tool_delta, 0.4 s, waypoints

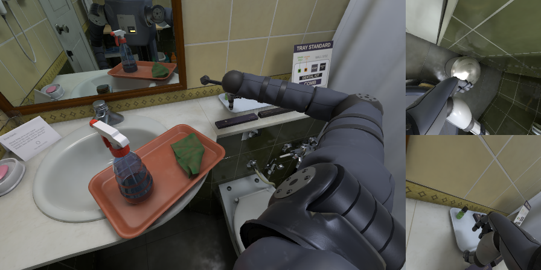R 130 403 645, 8 96 26, 33 -27 90, 31, tips 15 15 124, 15 78 126, 6 44 74, -10 40 66, -21 39 60. L -321 803 -100, 3 20 98, 48 -86 16, 96, tips 15 12 123, 21 -106 124, 4 -106 125, -13 -107 122, -28 -104 102. Base. Head -44 43. Camera 1286, 0 68 73, 100 0 0

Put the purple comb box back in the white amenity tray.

R483451494508459435501t500500500m500500499r500500500l500500500 L500500500 B500500500 E501500
